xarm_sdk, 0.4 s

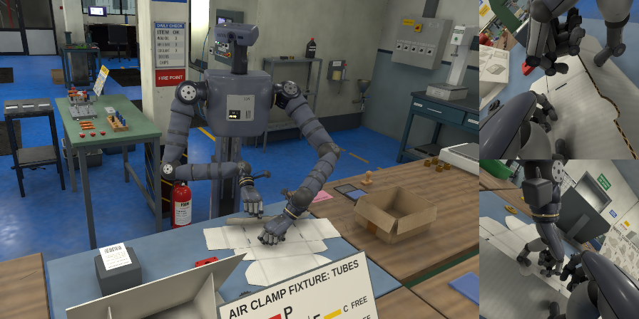R 461 16 57, 40 3 -92, 91 6 40, 22, tips 16 19 111, 17 68 107, 6 43 74, -10 40 66, -21 39 59. L 541 60 -4, 1 0 -100, -22 98 0, 18, tips 16 -24 104, 18 -69 105, 6 -44 73, -10 -41 65, -21 -39 58. Base. Camera 1612 -344 851, -89 21 -41, 20 98 6
right.set_servo_cartesian([460.6, 15.9, 57.3, 156.4, -0.1, 94.1])
right.set_gripper_position(192)
right.move_thumb(16.0, 19.1, 110.6)
right.move_index(17.4, 68.3, 107.5)
right.move_middle(6.4, 43.4, 74.3)
right.move_ring(-10.2, 40.3, 65.8)
right.move_little(-21.2, 39.4, 59.5)
left.set_servo_cartesian([540.6, 60.5, -4.3, 179.9, 0.8, -167.5])
left.set_gripper_position(155)
left.move_thumb(15.5, -23.5, 103.9)
left.move_index(17.7, -68.5, 104.5)
left.move_middle(6.3, -43.5, 72.6)
left.move_ring(-10.3, -40.6, 64.8)
left.move_little(-21.0, -38.8, 58.3)
base.move(0.0, 0.0, 0.0)

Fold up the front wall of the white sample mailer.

right.set_servo_cartesian([402.8, -22.9, 92.5, 155.7, 0.1, 92.8])
right.set_gripper_position(252)
right.move_thumb(15.9, 16.6, 107.9)
right.move_index(16.2, 75.2, 107.5)
right.move_middle(6.4, 43.5, 73.7)
right.move_ring(-10.2, 40.3, 65.9)
right.move_little(-21.3, 39.2, 59.5)
left.set_servo_cartesian([538.7, 61.5, -15.9, 180.0, 0.9, -168.1])
left.set_gripper_position(197)
left.move_thumb(16.6, -20.8, 106.3)
left.move_index(16.7, -72.6, 107.1)
left.move_middle(6.3, -43.5, 72.7)
left.move_ring(-10.5, -40.7, 65.1)
left.move_little(-20.6, -38.8, 58.2)
base.move(-0.1, 0.0, 0.0)
